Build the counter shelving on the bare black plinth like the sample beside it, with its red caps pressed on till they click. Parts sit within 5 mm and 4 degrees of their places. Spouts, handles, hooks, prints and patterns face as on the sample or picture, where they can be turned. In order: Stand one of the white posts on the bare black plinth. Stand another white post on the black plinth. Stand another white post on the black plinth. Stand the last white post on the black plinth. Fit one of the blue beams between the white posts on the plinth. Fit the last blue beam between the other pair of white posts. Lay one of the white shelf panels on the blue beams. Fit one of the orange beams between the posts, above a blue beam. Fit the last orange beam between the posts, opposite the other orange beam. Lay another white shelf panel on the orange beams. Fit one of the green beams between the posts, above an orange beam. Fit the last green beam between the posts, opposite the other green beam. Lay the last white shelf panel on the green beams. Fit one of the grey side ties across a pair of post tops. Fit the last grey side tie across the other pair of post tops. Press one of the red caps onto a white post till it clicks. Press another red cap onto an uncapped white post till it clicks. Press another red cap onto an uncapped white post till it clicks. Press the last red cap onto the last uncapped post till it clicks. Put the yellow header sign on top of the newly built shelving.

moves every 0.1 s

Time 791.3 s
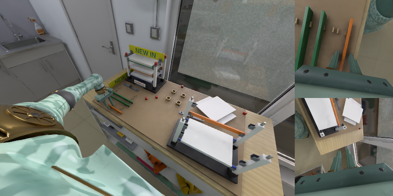C545 R615552278523590536549457576016e629533198 L431654380527594480444499417030e415577324 E534545

L500500500500500500470
hold
hold
hold
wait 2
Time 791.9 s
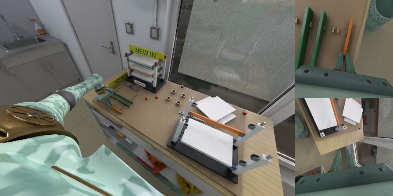C545 R615552278523590536549457576016e629533198 L431654380527594480444499417007e416577324 E534545

L499491500
L499481500
L500471500
L500462499
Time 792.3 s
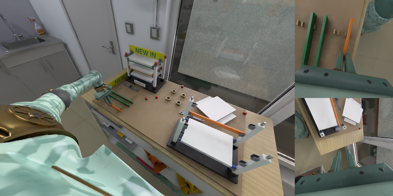C545 R615552278523590536549457576016e629533198 L431647381526594481444499417007e411574322 E534545

L500453499
L500446500
L500444500
L500443499
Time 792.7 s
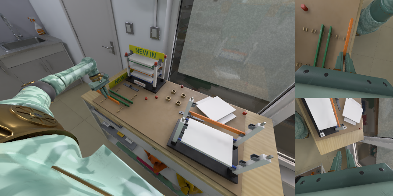C545 R615552278523590536549457576016e629533198 L432625381526595481444499417007e402563321 E534545

L500444499
L500444500500499499500
L500443500
L500444499
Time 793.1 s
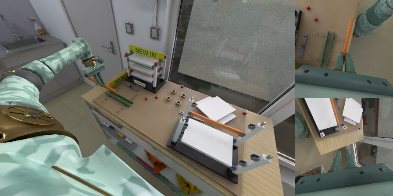C545 R615552278523590536549457576016e629533198 L432603381527594482445500417007e398552322 E534545

L502444498
L505445496499499500500
L512447492
L520453487
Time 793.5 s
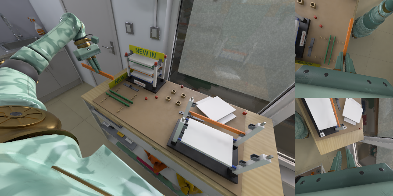C545 R615552278523590536549457576016e629533198 L435576380528594482446499416007e399545323 E534545

L529461480
L536470475e499488500
L541481472e499490500
L544490470
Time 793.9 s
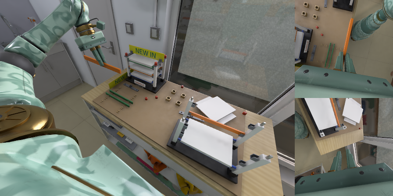C545 R615552278523590536550457576016e629533199 L450563370527595482446500416007e399540324 E534545

L546496468499499499500
L547498469
L547500468
L547500468
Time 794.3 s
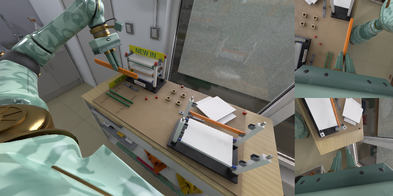C545 R615552278523590536550457576016e629533199 L470562357528594482447500415007e402541327 E534545

L548500468
L547500469
L547500469500499499500
L547500468
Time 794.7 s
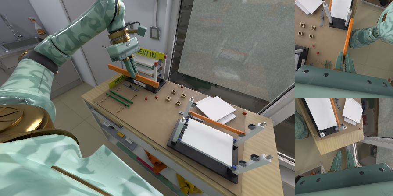C545 R615552278523590536550457576016e629533198 L490562343528594483447500415007e413543334 E534545

L547500467
L548500468e545505517
L548500468e547504515
L547499468e548501512
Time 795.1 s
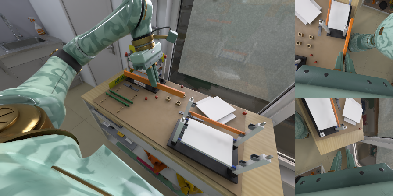C545 R615552278523590536550457576016e629533199 L508562331529594483448500415007e431544341 E534545

L546499468500499499500e550499508
L547500468
L548500468
L547500468499500499500
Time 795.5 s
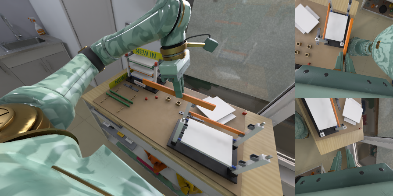C545 R615552278523590536550457576016e629533199 L531562316529594483448500414007e453543344 E534545

L547500468e553499494
L547501468e553500490
L547503468500499499500e550500487
L545506469e548503483
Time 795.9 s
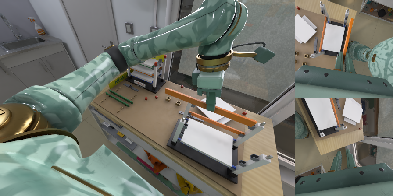C545 R615552278523590536549457576016e629533198 L551563302529594483449500414007e476541339 E534545

L542516470
L539526473
L530538480
L520547487499499499500
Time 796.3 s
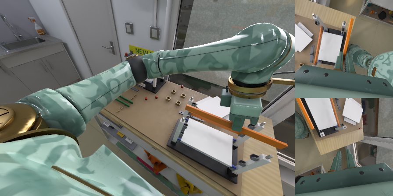C545 R615552278523590536550457576016e629533199 L567574291529594483449500414007e491548332 E534545

L510552493e502544488
L504553496e496545489
L501545498
L500538499
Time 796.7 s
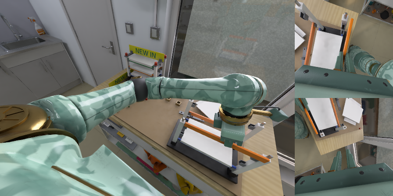C545 R615552278523590536550457576016e629533198 L570595289529594482450499414007e491565327 E534545

L499527500
L499519500
L500515500
L500515500
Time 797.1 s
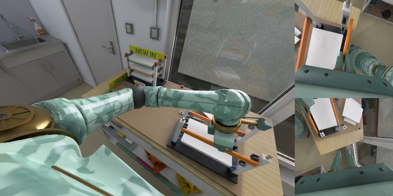C545 R615552278523590536550457576016e629533198 L570605289529594482450500414007e489572325 E534545

L500513500
L499512499
L499509499
L499507500
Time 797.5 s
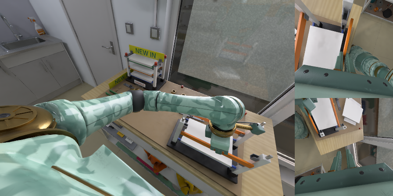C545 R615552278523590536550457576016e629533198 L570611289529594483450500413007e488575324 E534545

hold
hold
L500499499
hold
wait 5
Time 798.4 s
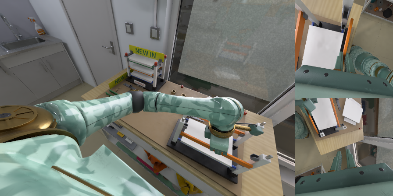C545 R615552278523590536550457576016e629533198 L570612289529594483450500413007e488576324 E534545

L499500502501499500500
L499500503501497500500
L500501504500496500500
L502501505500496500500
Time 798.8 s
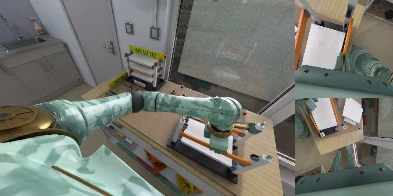C545 R615552278523590536550457576016e629533199 L570612291530594484454500411007e487576324 E534545

L504500504500497500500
L505500502500498500500
L504501502500500500500
L502501503500502500500
